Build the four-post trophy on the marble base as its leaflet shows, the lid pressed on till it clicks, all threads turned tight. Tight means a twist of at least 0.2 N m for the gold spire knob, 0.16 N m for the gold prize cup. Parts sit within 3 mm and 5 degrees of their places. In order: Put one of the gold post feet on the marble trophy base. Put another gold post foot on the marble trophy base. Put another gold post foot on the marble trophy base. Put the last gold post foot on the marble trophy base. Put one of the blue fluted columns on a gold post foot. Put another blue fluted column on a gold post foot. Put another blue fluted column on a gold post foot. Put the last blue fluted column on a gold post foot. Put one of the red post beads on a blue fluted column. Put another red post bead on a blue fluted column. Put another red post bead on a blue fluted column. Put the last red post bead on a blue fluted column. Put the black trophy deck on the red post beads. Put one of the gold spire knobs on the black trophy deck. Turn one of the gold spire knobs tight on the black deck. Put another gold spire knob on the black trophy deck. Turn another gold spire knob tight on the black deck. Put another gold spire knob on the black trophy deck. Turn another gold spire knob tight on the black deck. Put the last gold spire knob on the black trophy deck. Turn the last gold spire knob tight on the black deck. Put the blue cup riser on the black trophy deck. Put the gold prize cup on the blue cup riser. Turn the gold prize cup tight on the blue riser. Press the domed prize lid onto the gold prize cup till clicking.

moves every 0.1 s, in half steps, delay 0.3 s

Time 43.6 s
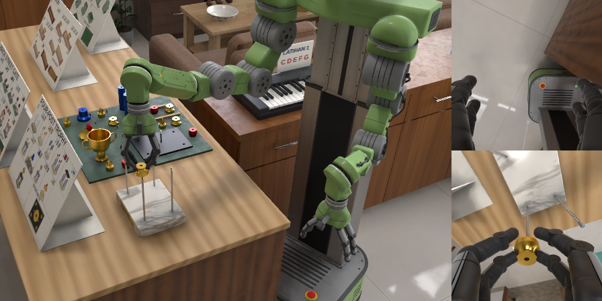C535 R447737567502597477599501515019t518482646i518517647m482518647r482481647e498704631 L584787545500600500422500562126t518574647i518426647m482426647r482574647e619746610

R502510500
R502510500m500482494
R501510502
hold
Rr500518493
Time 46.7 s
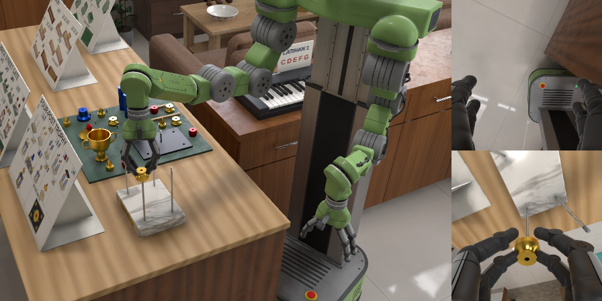C535 R447740567503597478599500515019t518482646i518517647m482518647r482482647e498706631 L584787545500600500422500562126t518574647i518426647m482426647r482574647e619746610

R501556502
R500560502r500521491
R501562502
R501562502
R501562502
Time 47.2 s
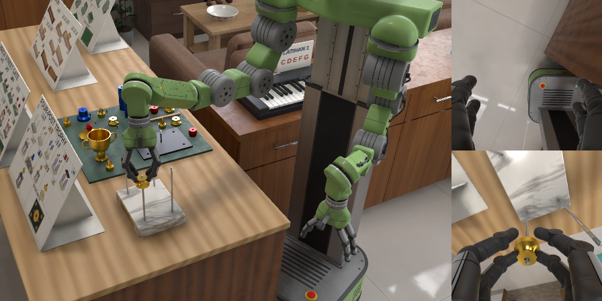C535 R448750567504597478599500515019t518482646i518517647m482518647r482482647e499713632 L584787545500600500422500562126t518574647i518426647m482426647r482574647e619746610

R501562502
R501562502
R500560502
R500552502r500521491
R501544502m500477490
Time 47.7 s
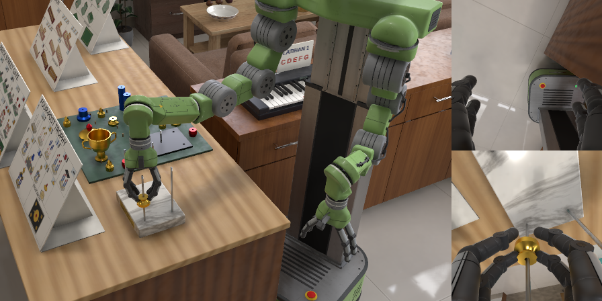C535 R448768567504597478599500515019t518482646i518517647m482518647r482482647e500722633 L584787545500600500422500562126t518574647i518426647m482426647r482574647e619746610

R501532502
R501520502t500497500i500503500m500480491r500518491
R501508502t500491501i500509500m500487493r500512493
R501502502t500488500i500512500m500492494r500506494
Ri500510500m500494494r500505495
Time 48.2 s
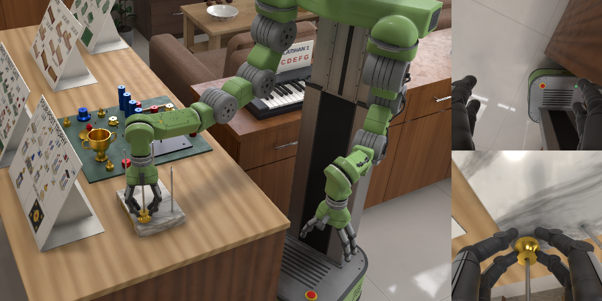C535 R448780567503597478599500515019t518482646i518517647m482518647r482482647e501727634 L584787545500600500422500562126t518574647i518426647m482426647r482574647e619746610

Rm500496496r500503497
Rm500498497r500501498
Rm500500499r500499500
Rm500501500r500497501
Rm500503501r500496501
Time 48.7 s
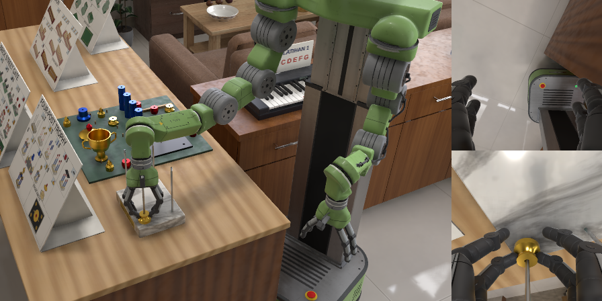C535 R448781567503597478599500515043t518470646i518529647m482519643r482481643e501728634 L584787545500600500422500562126t518574647i518426647m482426647r482574647e619746610

Rm500505502r500494502
Rm500507503r500493503
Rm500507503r500494503
Rm500505502
hold
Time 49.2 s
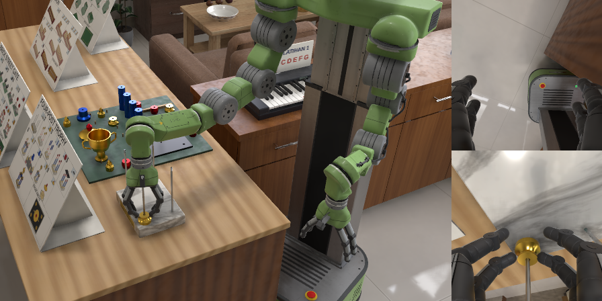C535 R447781567503597478599500514044t518470646i518530647m482523644r482475644e501727634 L584787545500600500422500562126t518574647i518426647m482426647r482574647e619746610

Rr500499500
R501494502m500501500
R501470506
R500440510
R499412514500502500500
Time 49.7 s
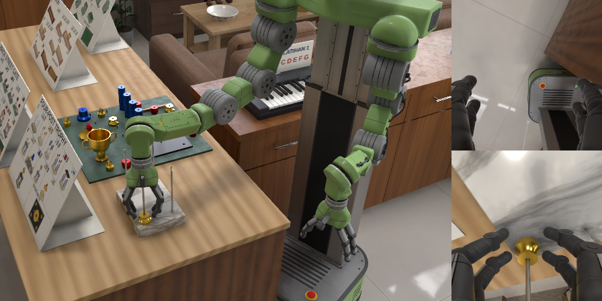C535 R448781567503597478599500515044t518470646i518530647m482529647r482470647e501727634 L584787545500600500422500562126t518574647i518426647m482426647r482574647e619746610

R500396516500504500500
R500390518500504498500
R497392520502504499500
R492392525502506499500
R486394532502508499500
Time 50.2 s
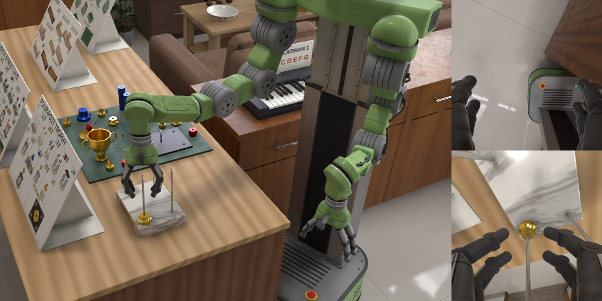C535 R447758570502597477599500512044t518470646i518530647m482530647r482470647e500719635 L584787545500600500422500562126t518574647i518426647m482426647r482574647e619746610

R477404546504512499500
R463418561504518499500
R450444573504524499500
R442470583505528497500
R437494586504530499500e476480533 Le499502498
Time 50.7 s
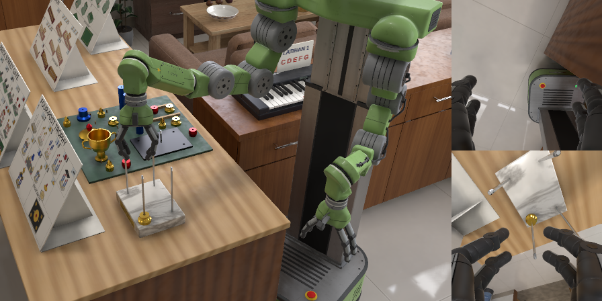C535 R441732581500598479600500502044t518470646i518530647m482530647r482470647e496703638 L584787545500600500422500562126t518574647i518426647m482426647r482574647e619746610

R437510586504532501500
R442518589504532501500
R450520593504534501500t500502500i500498500m500498500r500502500
R459522595504534501500t500504500i500494499m500494499r500506499
R469524599504534501500t500502500i500498500m500498500r500502500
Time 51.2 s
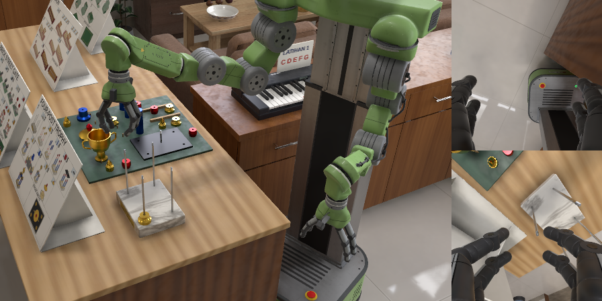C535 R424731604496598483596499473044t518470646i518530647m482530647r482470647e490700647 L583787545500600500422500562126t518574647i518426647m482426647r482574647e619746610

R478522604503536503500
R486524604503536503500
R496524604503534503500r500499500
R506524604501534502500
R515526604501534502500
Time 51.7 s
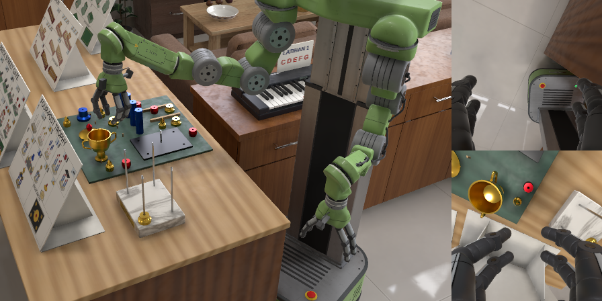C535 R415737632490599487582501443039t518472646i518527647m482527647r482473647e489707659 L583787546500600500422500562126t518574647i518426647m482426647r482574647e619746610

R523528602501534502500
R533528598501536502500
R539530595501536502500
R549532591500534502500
R558534587499534504500
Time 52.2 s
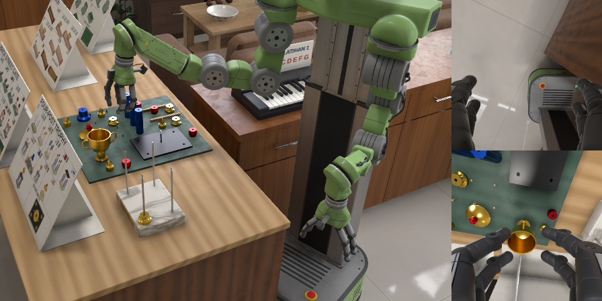C535 R419745660483598492558503419039t518472646i518527647m482527647r482472647e499718671 L583787546500600500422500562126t518574647i518426647m482426647r482574647e619746610

R566534579499534504500
R573534573499534504500
R579536568499534504500
R584538563497532503500e582536503
R587536559497532503500e583530497
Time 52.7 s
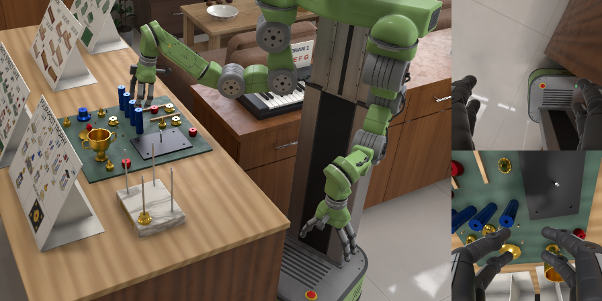C535 R435754684477597497529504404039t518472646i518527647m482527647r482472647e516731678 L583787546500600500422500562126t518574647i518426647m482426647r482574647e619746610

R587536557497532503500e582528490
R583542556497530503500e575530485 Le501494502
R576548553497526503500
R555550536498520501500
R530548519500512500500
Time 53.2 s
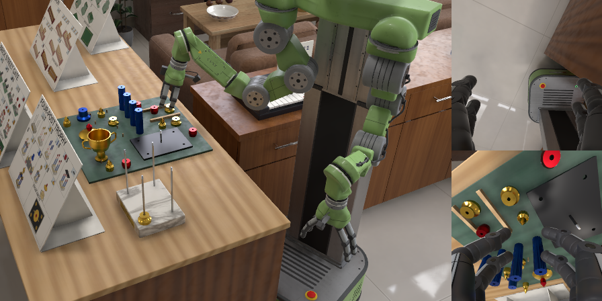C535 R458765701472596501499501400039t518472646i518527647m482527647r482472647e539741676 L584787545500600500422500562126t518574647i518426647m482426647r482574647e619746610

R513530507
hold
hold
hold
hold
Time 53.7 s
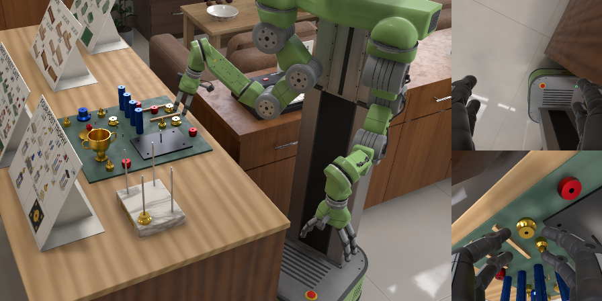C535 R466774706471596504489500401039t518472646i518527647m482527647r482472647e547746673 L584787545500600500422500562126t518574647i518426647m482426647r482574647e619746610

hold
R500502502
hold
R500500500
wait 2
R501522502
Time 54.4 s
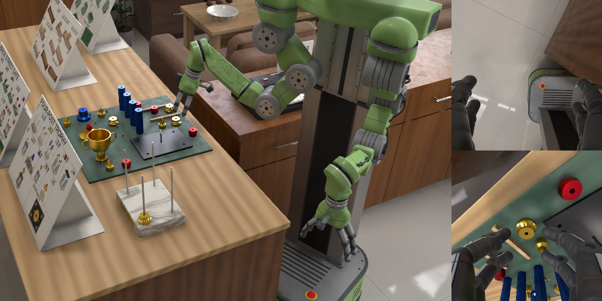C535 R466774706471596504489500401039t518472646i518527647m482527647r482472647e547746673 L584787545500600500422500562126t518574647i518426647m482426647r482574647e619746610

R501544502t500502500i500499500m500499500r500502500
R500550502t500504500i500494499m500494499r500506499
R500544500t500501500i500499500m500499500r500502500
R502536500
R502526500
R502514500i500501500
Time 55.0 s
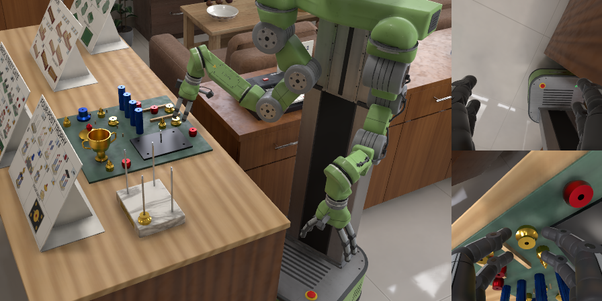C535 R465783706471596504489500401034t518475646i518525646m482525646r482475646e549749672 L584787545500600500422500562126t518574647i518426647m482426647r482574647e619746610

Rr500499500
hold
Rt500502500i500497500m500497500r500503500
Rt500505500i500495500m500495500r500505500
hold
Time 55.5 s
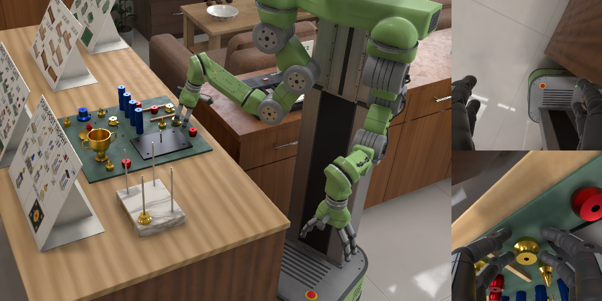C535 R466788706471596504489500401036t518474646i518526646m482526646r482474647e550750672 L584787545500600500422500562126t518574647i518426647m482426647r482574647e619746610

Rt500505500i500495500m500495500r500505500
Rt500505500i500495500m500495500r500504500
Rt500501499i500497499m500497499r500503499
Rt500504498i500491497m500491497r500509497
Rt500508497i500486495m500484494r500516494
Rt500511496i500484493m500481492r500519492
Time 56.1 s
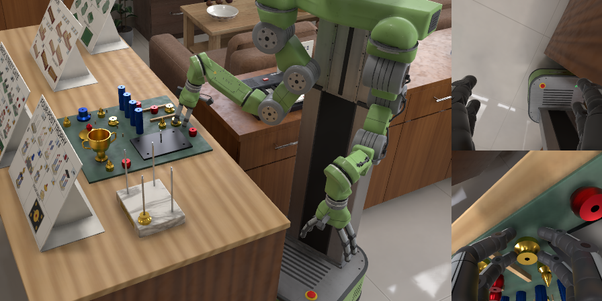C535 R466788706471596504489500401023t518481646i518520647m482521647r482479647e550750671 L584787545500600500422500562126t518574647i518426647m482426647r482574647e619746610

Rt500508497i500489495m500482493
Ri500495498r500518493
Rt500500499i500499501m500483494r500517494
Rt500497501i500504502m500488496r500512496
Rt500492505i500513506m500498501r500501501
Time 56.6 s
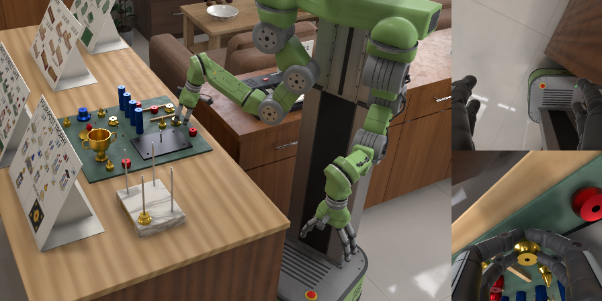C535 R466788706471596504489500401000t518491642i518505641m482519646r482482646e550750672 L584787545500600500422500562126t518574647i518426647m482426647r482574647e619746610

hold
Rt500495503r500502501
Rm500496500
R500496502r500504499
R500480502m500495499
R500458500r500505499
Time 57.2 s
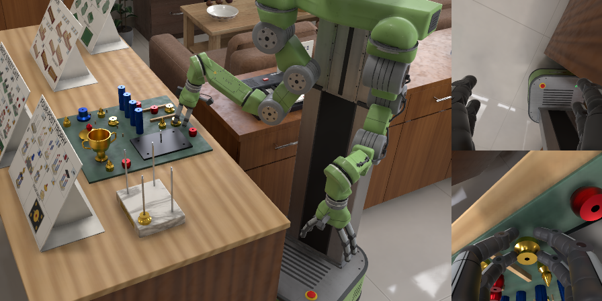C535 R466788706471596504489500401018t518483647i518517647m482520647r482480648e550750671 L584787545500600500422500562126t518574647i518426647m482426647r482574647e619746610

R497438497500498500500m500494498r500505499
R488426491498494500500r500506499
R467426476498492500500m500494498r500506498
R443434462500492498500m500493498r500507498
R427446452500490498500
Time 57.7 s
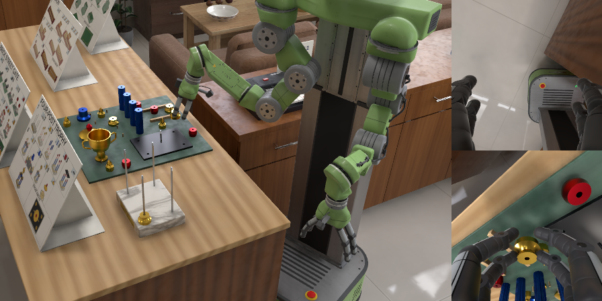C535 R464775705471596503491500400019t518483647i518517647m482520648r482480648e546747673 L584787545500600500422500562126t518574647i518426647m482426647r482574647e619746610

R422456447500490500500m500493497
R421460444500490500500m500492497r500507497
R421462443498490500500r500508497
R421460443498490501500m500492497
R423460441500490502500r500509497
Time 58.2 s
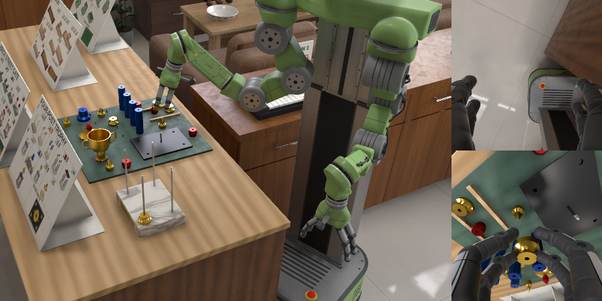C535 R445761692472596501499501400019t518483647i518517647m482519647r482480647e528739678 L584787545500600500422500562126t518574647i518426647m482426647r482574647e619746610

R429462436500488502500m500491497
R434462431500488502500
R440460424500488502500r500509497
R449462420498488501500r500510497
R458464414498488501500m500490497e454464467
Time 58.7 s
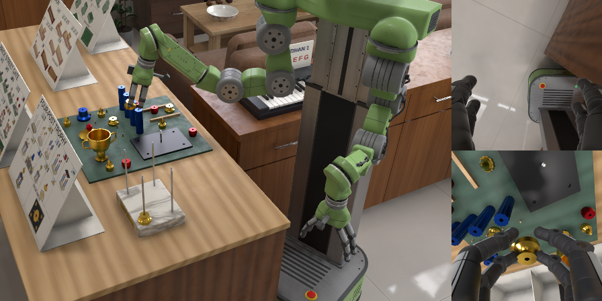C535 R424751674473596498510501400019t518483647i518517647m482519647r482481647e507730675 L583787545500600500422500562126t518574647i518426647m482426647r482574647e619746610

R466464408500486502500e462466462
R477466404500486502500r500511496e466472459
R488470403498488501500m500489496e475476457
R498472401498488501500e483478457
R507474399500486502500r500511496e488480454
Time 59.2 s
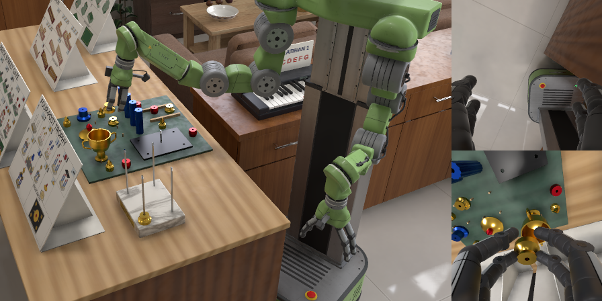C535 R413741649474596495522501402019t518483647i518517647m482519647r482481647e494720665 L583787545500600500422500562126t518574647i518426647m482426647r482574647e619745610

R515476399500486502500m500488496e496482454 Le500502500
R525478401498486501500r500512496
R537478404498486501500
R546480408498486501500
R555482414500486502500m500487496
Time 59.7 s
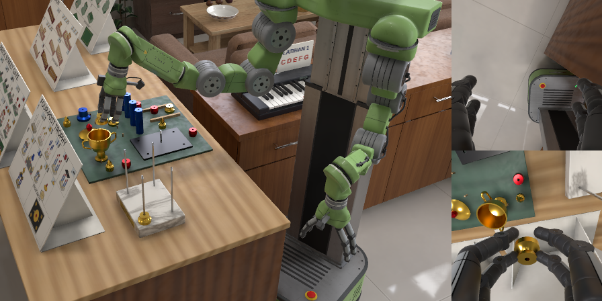C535 R415735621474596491533501406019t518483647i518517647m482519647r482481647e492714653 L583787545500600500422500562126t518574647i518426647m482426647r482574647e619745611

R566484421500486500500r500513496
R576490427498486500500
R583492435498486501500m500486496
R589494445500486500500
R593496452500486500500m500486495r500514496
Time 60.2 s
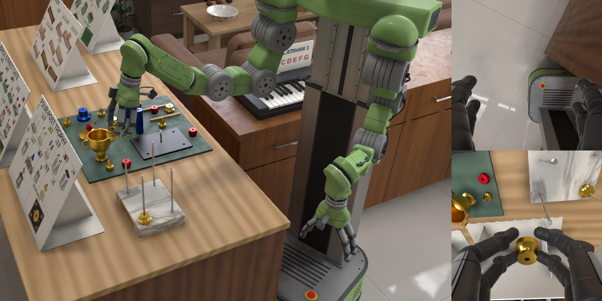C535 R431731598475596488546500411019t518483647i518517647m482519647r482481647e499713643 L584787545500600500422500562126t518574647i518426647m482426647r482574647e619745611

R595500454500486500500m500486495
R595500454500488500500
R594504456498488500500m500485495
R590512459498488500500r500515495
R566522470500490498500
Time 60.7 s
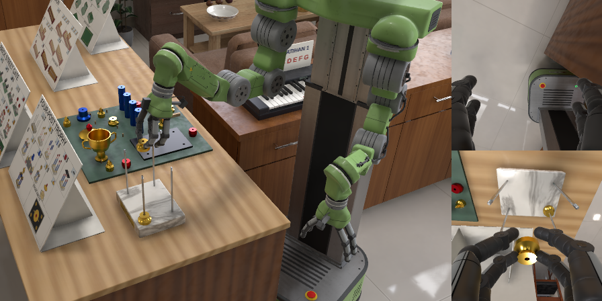C535 R456730583475596484556501417019t518483647i518517647m482519647r482481647e513715640 L584787545500600500422500562126t518574647i518426647m482426647r482574647e619745611

R541530483500494498500m500485494
R518522494r500515494
Rm500484494r500516494
hold
hold
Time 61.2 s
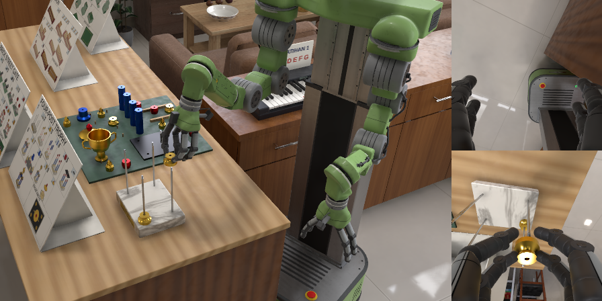C535 R472736576476596482562501422019t518483647i518517647m482519647r482481647e521721640 L584787545500600500422500562126t518574647i518426647m482426647r482574647e619745611

Rm500484494
hold
Rr500517494
Rm500483494
R501498502r500517493
Rm500483493
hold
Rr500517493
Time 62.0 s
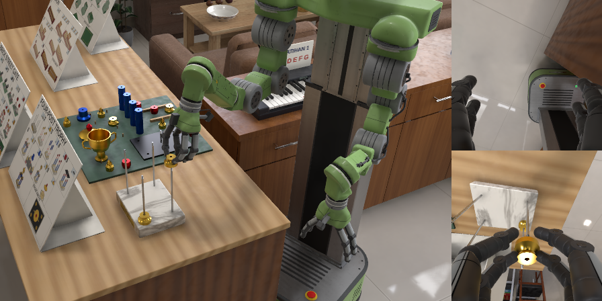C535 R472736576477596482562500422019t518483647i518517647m482519647r482481647e520720640 L584787545500600500422500562126t518574647i518426647m482426647r482574647e619745611

hold
R502500500m500482493r500518493
R502502500
R502504500
R501508502
R501510502
R501510502m500481493
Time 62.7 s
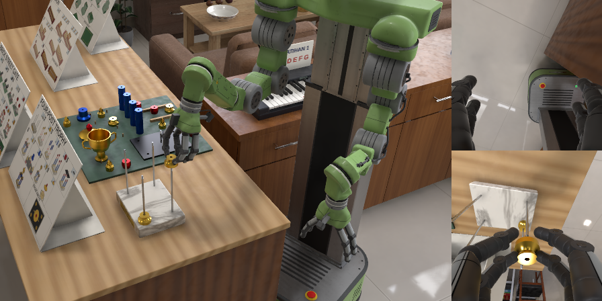C535 R472736576477596482562500422019t518483647i518517647m482519647r482482647e521721640 L584787545500600500422500562126t518574647i518426647m482426647r482574647e619745611

R501508502
R501510502r500519493
R500510502m500481492
R500506500
Rm500480492
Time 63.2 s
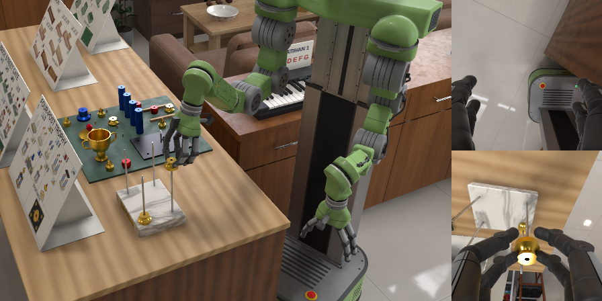C535 R472739576477596482562500422019t518483647i518517647m482519647r482482647e521723640 L584787545500600500422500562126t518574647i518426647m482426647r482574647e619745611

R501500502
hold
Rr500520492
Rm500480492
R501510502
R501532502
R502550500m500479492
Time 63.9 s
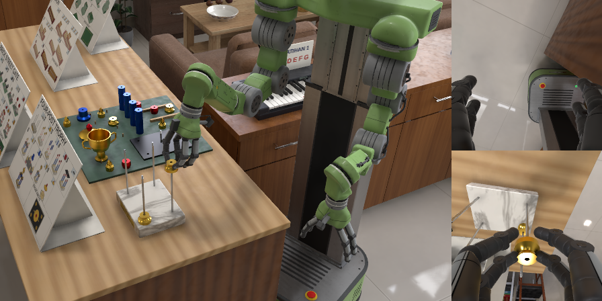C535 R472740576477596482562500422019t518483647i518517647m482519647r482481647e521724640 L584787545500600500422500562126t518574647i518426647m482426647r482574647e619745611

R500558502
R500562502r500521492
R501562502
R501562502
R501562502
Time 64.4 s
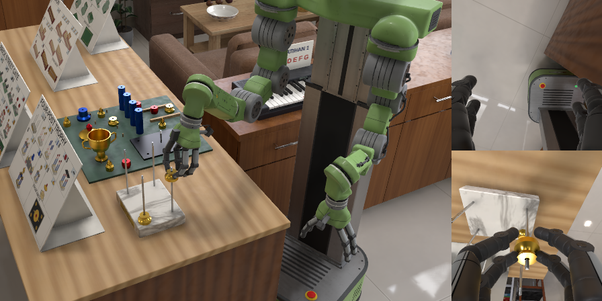C535 R472752576477596482562501422019t518483647i518517647m482518647r482481647e522734642 L584787545500600500422500562126t518574647i518426647m482426647r482574647e619745611

R501562502
R501562502m500478491
R501556502
R502548500r500522491
R500538500
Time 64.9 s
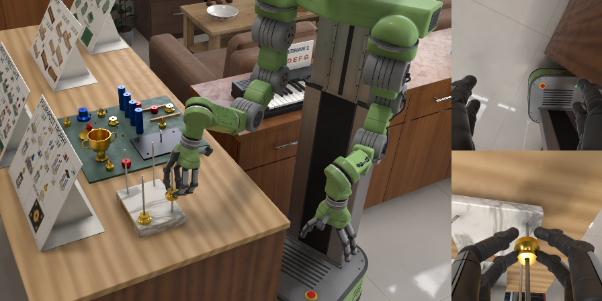C535 R472770576477596482562501422019t518483647i518517647m482519647r482482647e524744646 L584787545500600500422500562126t518574647i518426647m482426647r482574647e619745611

R500526502
R501514502t500494500i500506500m500483492r500516492
R501504502t500489500i500511500m500490494r500510494
Rt500488500i500512500m500493495r500506495
Ri500508500m500495496r500504496
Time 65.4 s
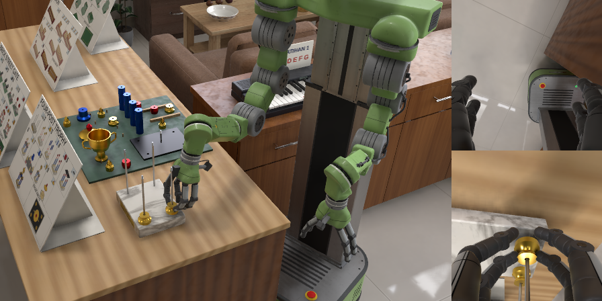C535 R472781576477596482562501422019t518483647i518518647m482519647r482482647e526748648 L584787545500600500422500562126t518574647i518426647m482426647r482574647e619745611

Rt500497500m500497497r500502497
Rm500499498r500501499
Rm500501499r500499500
Rm500503500r500497501
Rm500504501r500496501
